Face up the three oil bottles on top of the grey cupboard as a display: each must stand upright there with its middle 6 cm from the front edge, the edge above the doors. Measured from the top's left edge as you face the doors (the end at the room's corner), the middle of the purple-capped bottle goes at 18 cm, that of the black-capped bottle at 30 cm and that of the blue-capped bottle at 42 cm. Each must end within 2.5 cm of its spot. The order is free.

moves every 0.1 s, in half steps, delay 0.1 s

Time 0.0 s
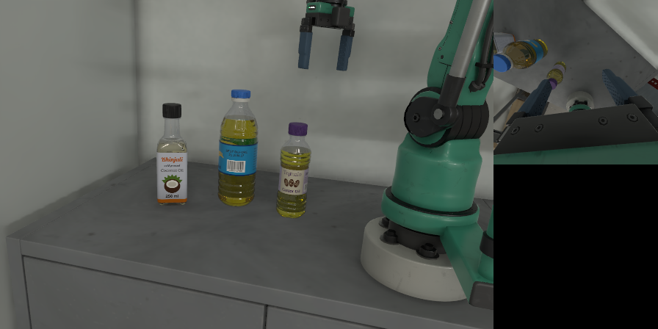C518 R533512429497600501587502550076

hold
R496500499502498501500
R488500495506494505500
R478500492509488511500
R468500489512484513500
R463500487516480516500
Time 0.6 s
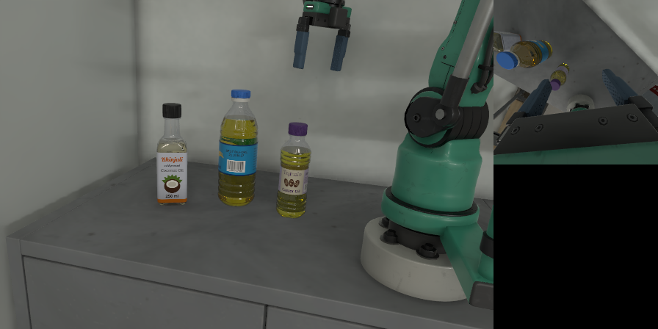C518 R529512427492600505583504555076

R462500486516478519500
R462500486517478520500
R463500487519478518488
R463498487519478518500
R465498489517478520500
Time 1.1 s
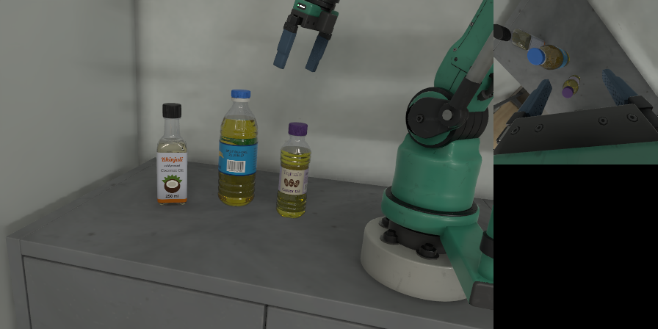C518 R519512424473595518569506572076

R466498487517478520500
R465500486517478520500
R462500486519478518500
R462500486519478518500
R463502487516478519500
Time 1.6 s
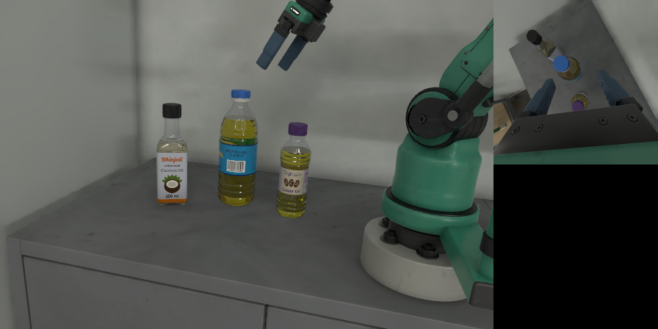C518 R509511420451584525551504586064

R468504489514482514500
R475506492509486511500
R483508496506490508500
R490506499506494505500
hold
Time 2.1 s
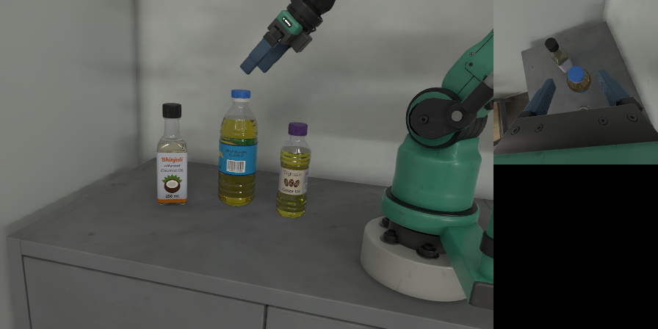C518 R502513418439575525538500592064

hold
R499502502
R493510502
R489522504
R484534507
R479542509500500500494
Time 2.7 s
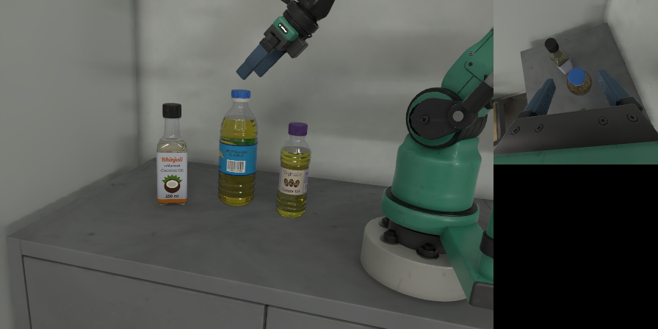C518 R500516418438574526538500593064

R478542508
R482536506500500500479
R488528505
R492518504
R496510502
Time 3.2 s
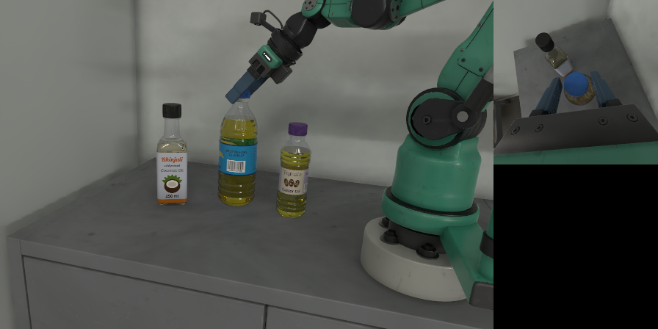C518 R495526420438574526538500593043

hold
hold
R500500500500500500460
R500500500500500500460
R500500500500500500460
hold
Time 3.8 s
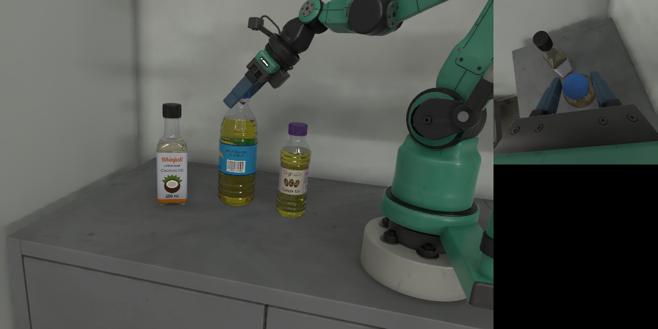C518 R495527420438574526538500593037

R500500500500500500469
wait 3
R500482500
R500466500
R500460500
R500462500
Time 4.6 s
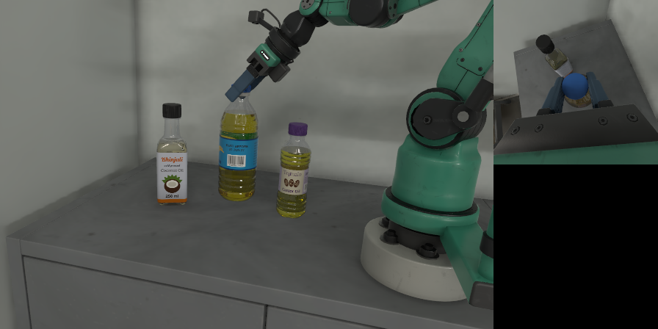C518 R495522420438574526538499593031

R500476500
hold
hold
R498498490500494500500
R497498479500488500500
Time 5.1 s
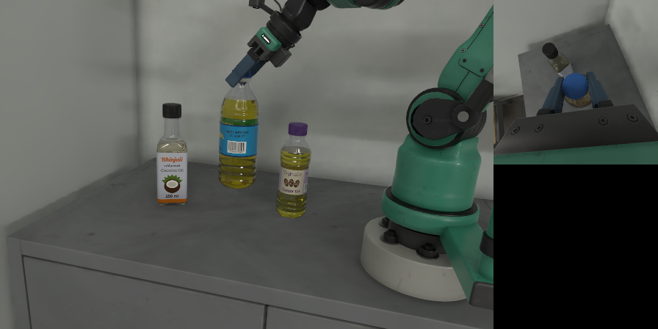C518 R495519420438574526538499593031

R495500469499482502500
R494500458499474502500
R496500452500468500500
R499500449500466500500
R503500450500464500500
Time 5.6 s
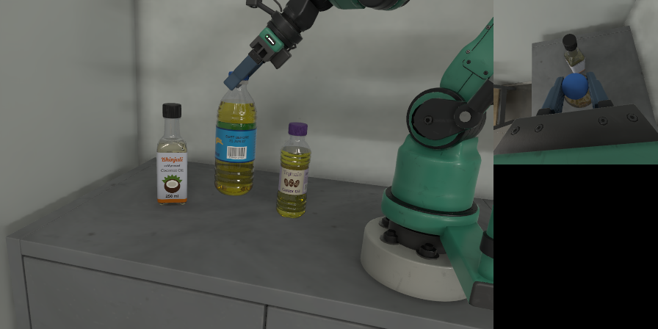C518 R494519411434574512518500598031

R507500448500464500500
R510500454500464500500
R512500455500464500500
R515500458500464500500
R518500457498464499500
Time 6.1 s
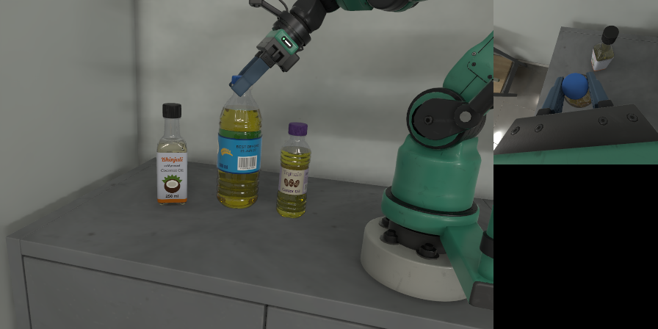C518 R496520397434574490484500599031

R519498459498464499500
R524500460500464500500
R525500461500464500500
R524500462500464500500
R525500464500464500500
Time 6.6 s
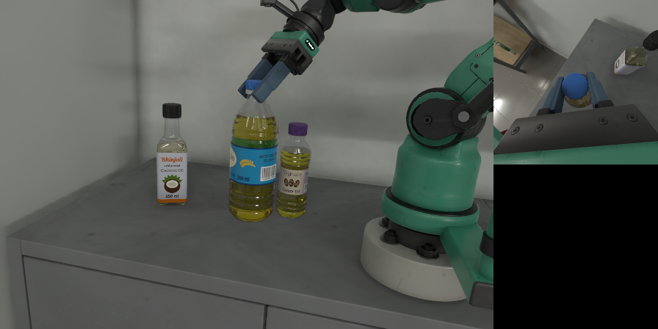C518 R502520386441574468452500588031

R528500464500464500500
R530500465500464500500
R530500465500464500500
R532500465500464500500
R532500465500464500500
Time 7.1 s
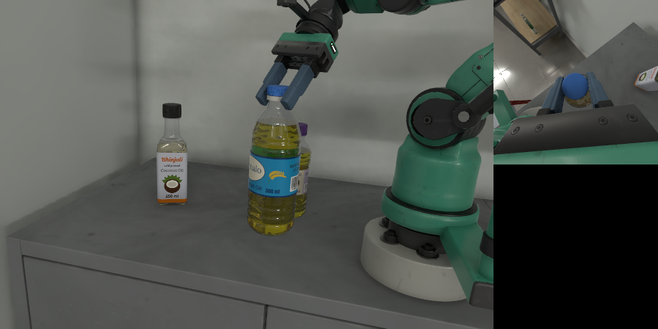C518 R509521376455575450425500567031

R532500465498464499500
R534500463498464499500
R532504465500468500500
R530508465500470500500
R523510472500476500500
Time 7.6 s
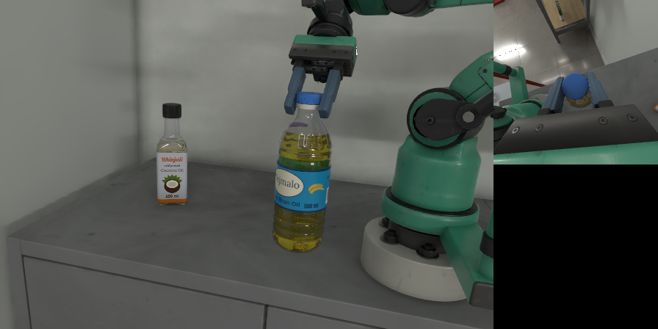C518 R519522366475575438408500538031

R517512483500482500500
R511514491
R505514494
R503512497
R500510500500500500519
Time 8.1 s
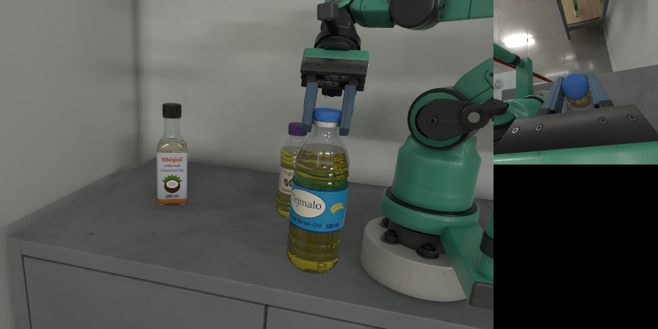C518 R523526361483575435403500525031

hold
hold
hold
hold
hold
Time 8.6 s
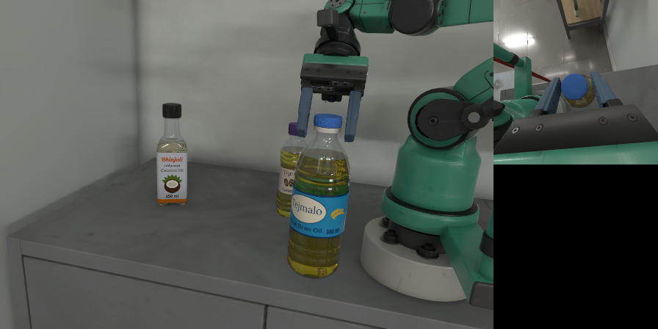C518 R523527361483574435403500525050

hold
hold
R502484507500500500514
R501466517
R499450536500508500500
R495444556500518500500
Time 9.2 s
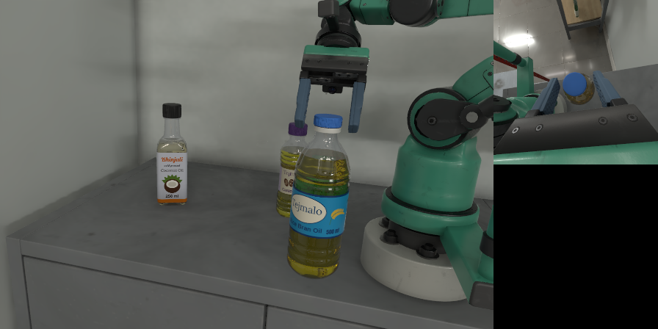C518 R523523363483575435403500525051

R494452576500524500500
R492464593500530500500
R496482601500534500500
R499500601500534500500
R505516603500534500500
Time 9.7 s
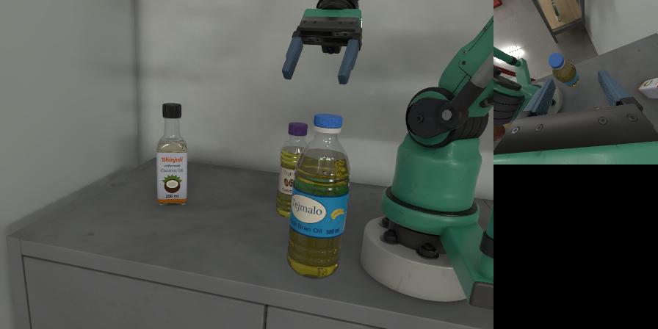C518 R521512388466574442414500550064

R511528596500532500500
R516538584500530500500
R515542563501524498500
R510540537501516498500
R504532517500510500500
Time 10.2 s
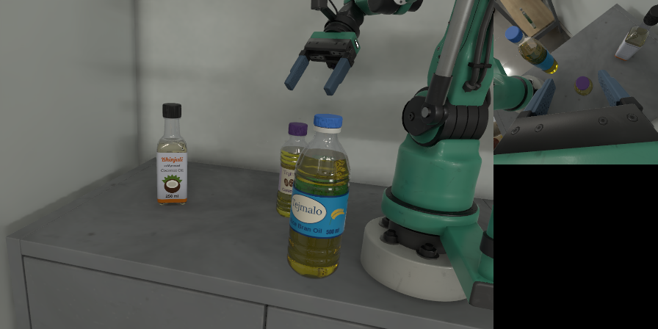C518 R524521409453574453430500571064

R500520506502506501500
hold
R500500500
hold
R498502499
R492516494
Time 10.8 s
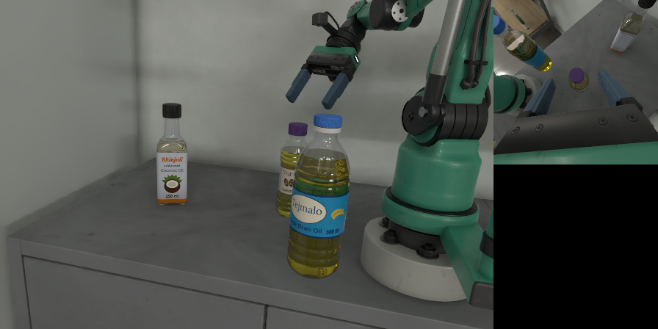C518 R524524411451574455432500573064

R488534487500500500494
R483546483
R479552482500500500479
R482544485
R488530490
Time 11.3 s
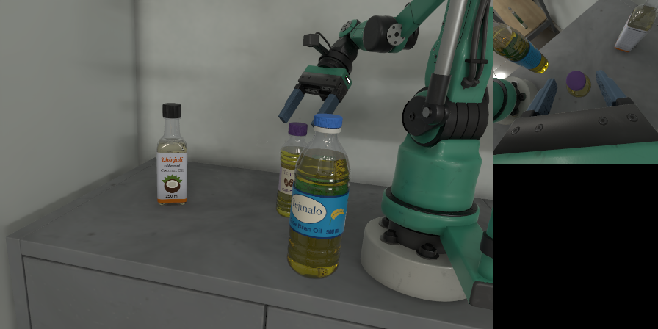C518 R521534407451574455432500573048

R494514495
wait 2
R500500500500500500460
R500500500500500500460
R500500500500500500460
hold
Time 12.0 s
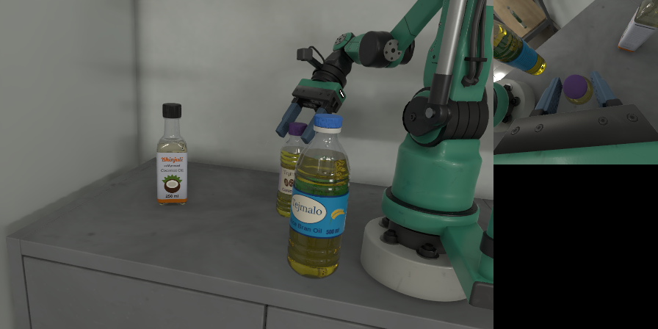C518 R519538406451574455432500574043

R500500500500500500471
hold
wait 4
R500482500
R500466500
R500462500
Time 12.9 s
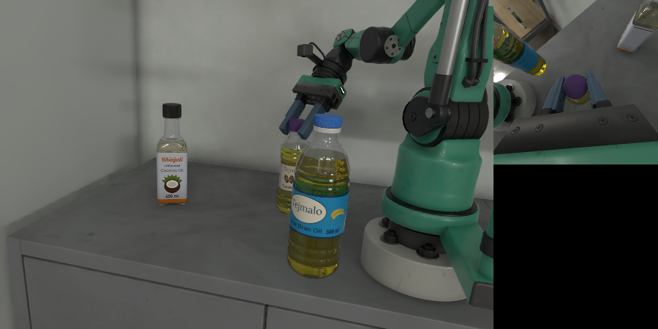C518 R519535406451574455432500574029

R500466500
R500480500
hold
R500498500
hold
R498500499
R487500494500502500500
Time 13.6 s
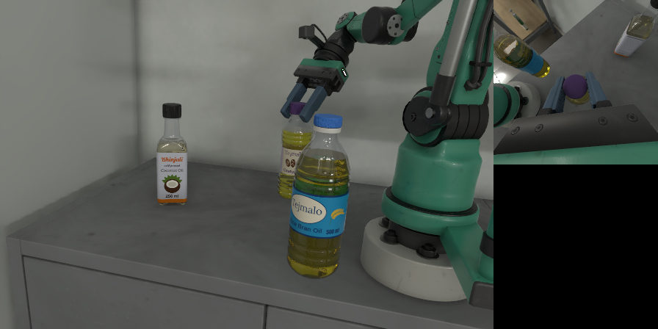C518 R519529406451574455432500574029

R470500485500504500500
R450502476500508500500
R432502469500512500500
R417502462500516500500
R410504458500518500500
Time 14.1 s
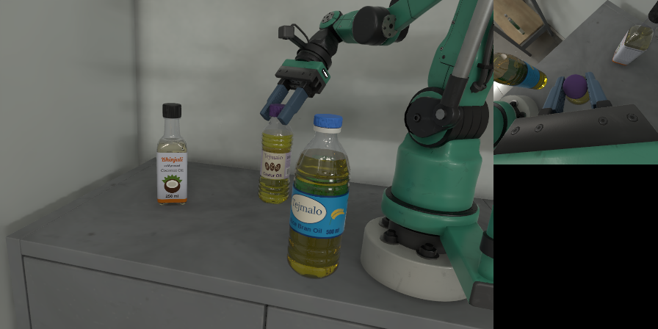C518 R506530399448575459438500578029

R406504457499518502500
R404502456499520502500
R404502456500520500500
R408504457500518500500
R411504459499518502500
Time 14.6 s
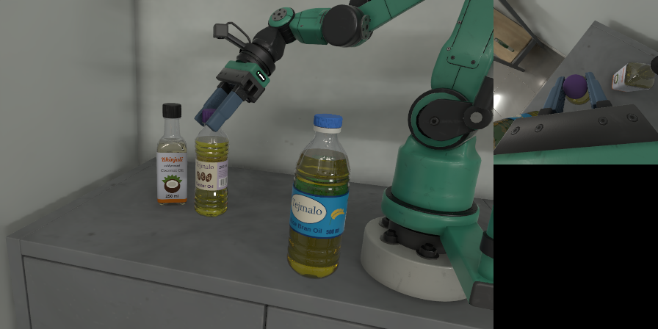C518 R483531388442575467451500587029

R420506464499516502500
R438512471500512500500
R456518481500508500500
R475520489
R488518495
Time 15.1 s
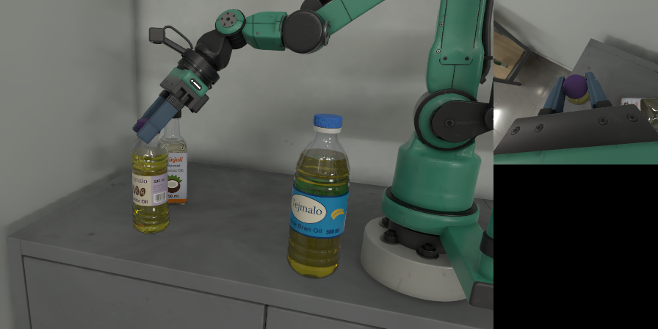C518 R464535378438574474462500593029

R496512499
R500508500500500500521
R500504500
hold
hold
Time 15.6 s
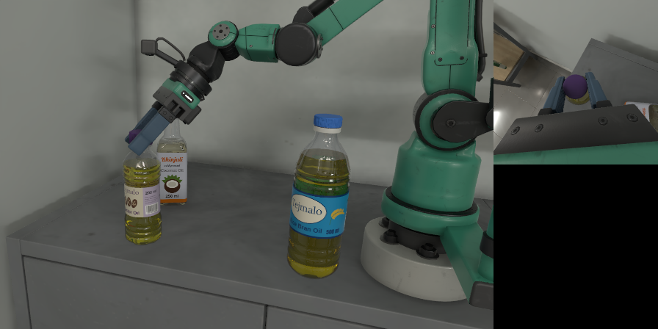C518 R463538378438574474462500593037

hold
hold
R506484505500500500514
R514466512502502501500
R521450525500510503500
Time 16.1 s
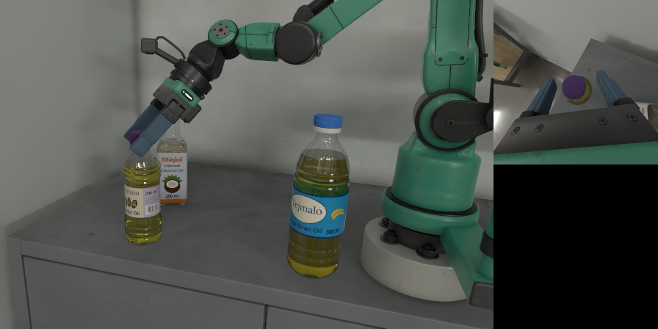C518 R463536378438574474462501593064

R526438543500518506500
R530442564498526509500
R531454578498532512500
R529468587498534512500
R526478590498534512500
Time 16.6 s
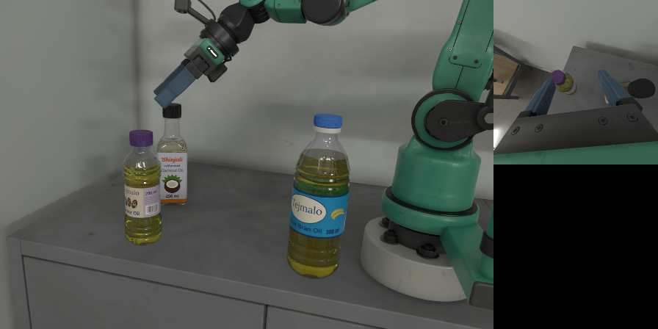C518 R470522392430570486480499598064

R520492585499530510500
R515502575501524508500
R505510554500518506500
R499514536500512503500
R499510517
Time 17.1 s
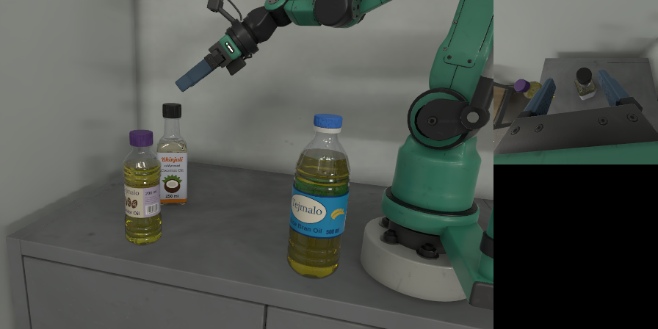C518 R475520413423563504506500600064

R499502504500502500500
hold
hold
R489516501
R477534502500500500494
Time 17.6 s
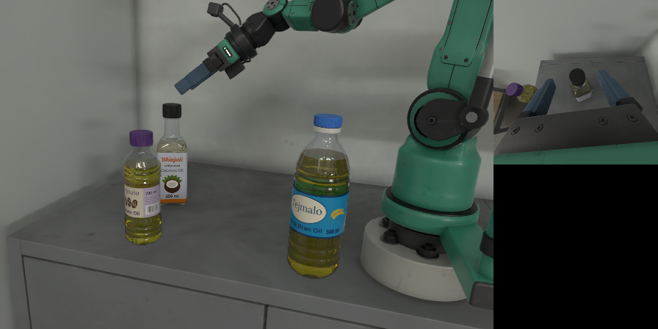C518 R474521416423563506508500600064

R471544504
R468548504500500500479
R473540501
R483528501
R492514501
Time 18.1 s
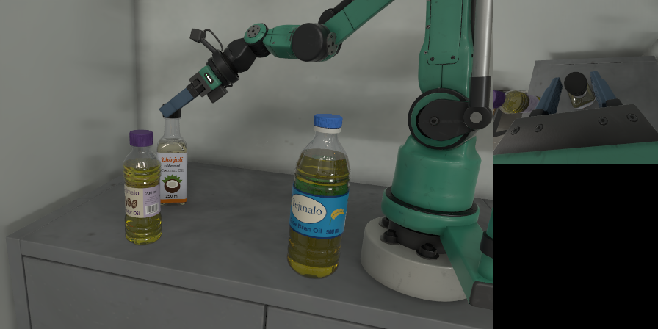C518 R467532416423563506508500600043

hold
hold
R500500500500500500460
R500500500500500500460
R500500500500500500460
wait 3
R500500500500500500461
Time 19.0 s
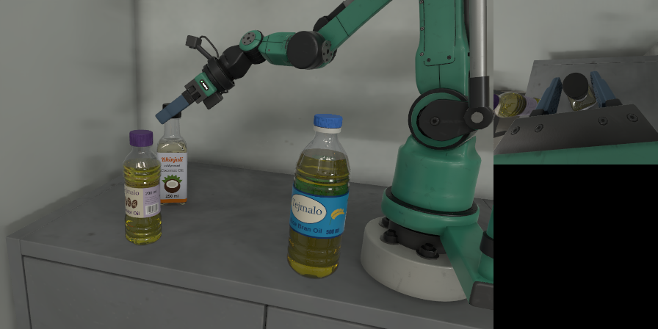C518 R466534416423563507508500600039

hold
hold
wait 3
R500482500
R500466500
R500460500
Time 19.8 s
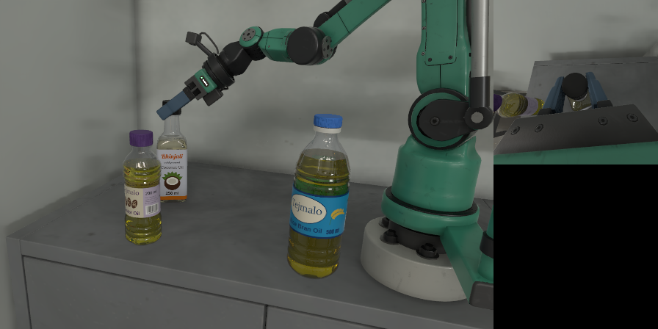C518 R466531416423563506508500600030

R500466500
R500478500
hold
hold
hold
R513500488500494500500
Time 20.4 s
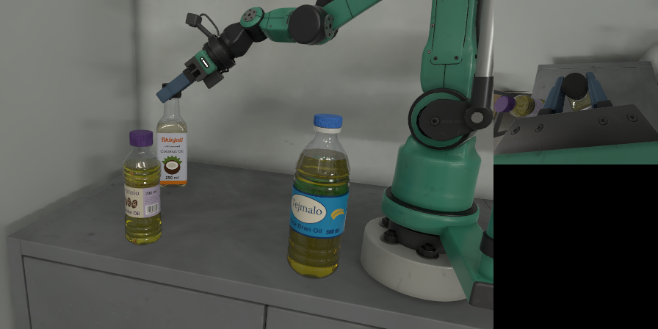C518 R466526416423563506508500600030

R524502471500488500500
R538502451500482500500
R549504436500474500500
R555504426500468500500
R556504419500464500500
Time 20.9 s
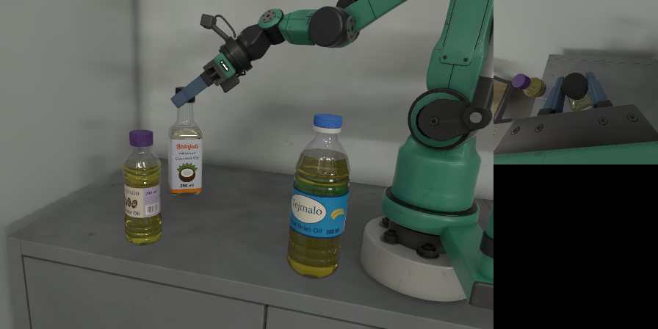C518 R474526406422563496495500600030

R552506413500462500500
R548506409500462500500
R537506406500464500500
R529506410498466499500
R522512427498472499500
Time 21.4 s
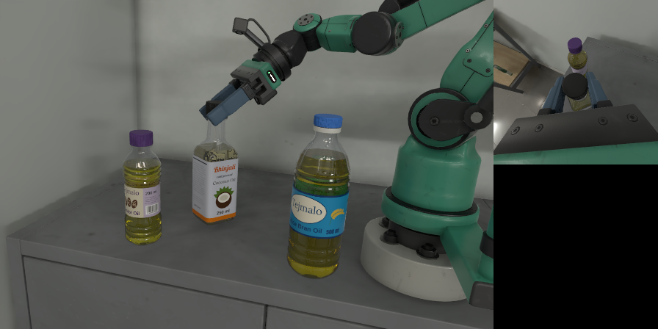C518 R488528383428563471462499592030

R517518446500480500500
R509518468
R504518485
R501514496500498500500
R498510499500498500520
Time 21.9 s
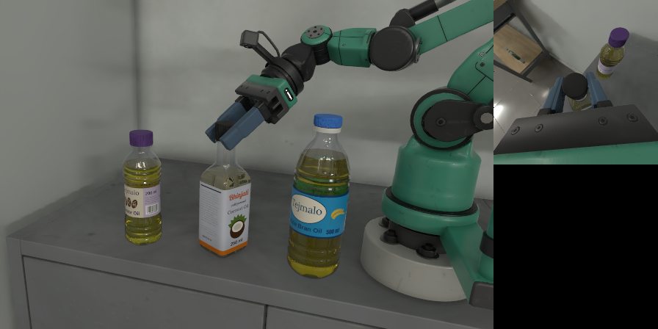C518 R492533370434563460448500586030

hold
hold
hold
hold
hold
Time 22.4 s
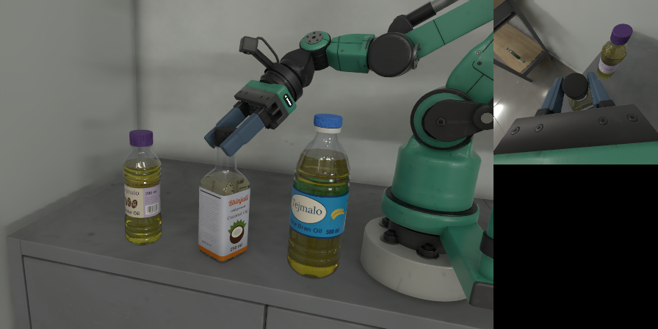C518 R491534370434563459448500585044

hold
hold
R505488504500500500520
R510474506
R519458511500496500500
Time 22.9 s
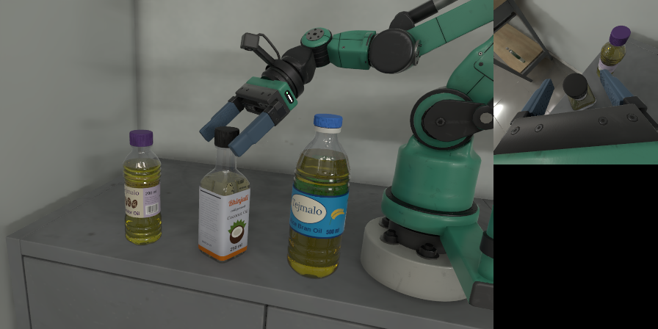C518 R492532370434563459448500585070

R527446515500492500500
R535440517500484500500
R541440519499480502500
R540450521499480502500
R537460521500484500500
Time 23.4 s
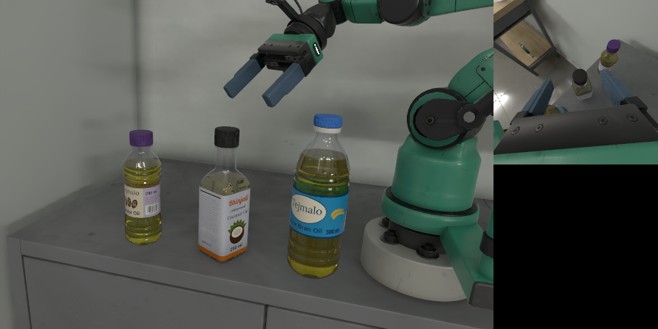C518 R502516376440563450436500577070

R528472516500488500500
R521482510500492500500
R509492505
R503498503
hold
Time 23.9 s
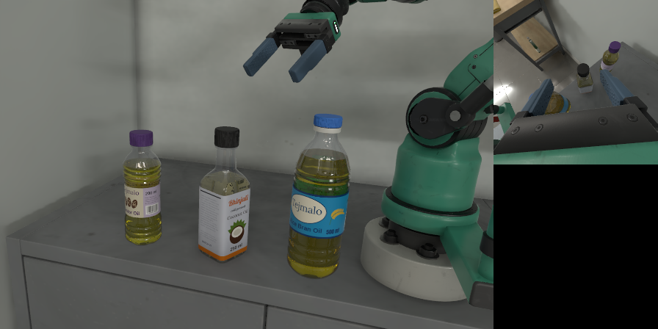C518 R507511378443563447431500573070

hold
hold
hold
hold
hold
